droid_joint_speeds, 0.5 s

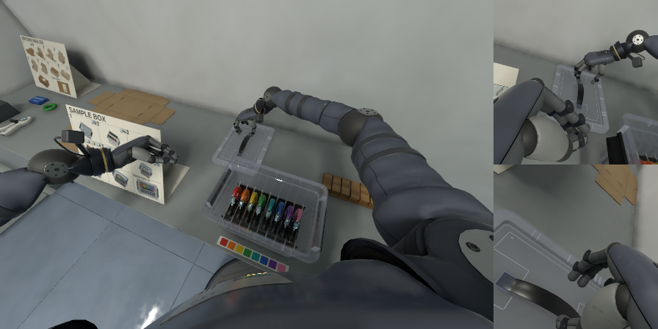R joints 75 29 -88 55 105 -47 -39, 686 -150 89, 0 0 -100, 57 82 0, 44, tips 15 18 124, 24 76 125, 6 77 125, -10 40 66, -22 39 60. L joints 55 70 -63 121 104 -31 38, 456 120 254, -23 -79 -56, -96 27 1, 0, tips 15 -42 124, 23 -50 125, 6 -50 125, -10 -41 60, -21 -40 55. Torso joints 683. Base. Camera 121 -17 625, 57 -14 -81, -24 -97 0

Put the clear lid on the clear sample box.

[-0.12, -0.10, -0.01, -0.19, 0.09, 0.08, -0.20, 0.54, 0.000, 0.000, 0.000, 0.000, 0.000, 0.000, 0.000, 0.000, 0.000, 0.000, 0.000, 0.000, 0.000, 0.000, 0.000, 0.00, 0.00, 0.00, 0.00, 0.00, 0.00, 0.00, 1.00, 0.000, 0.000, 0.000, 0.000, 0.000, 0.000, 0.000, 0.000, 0.000, 0.000, 0.000, 0.000, 0.000, 0.000, 0.000, 0.000, 0.000, 0.000, 0.000]
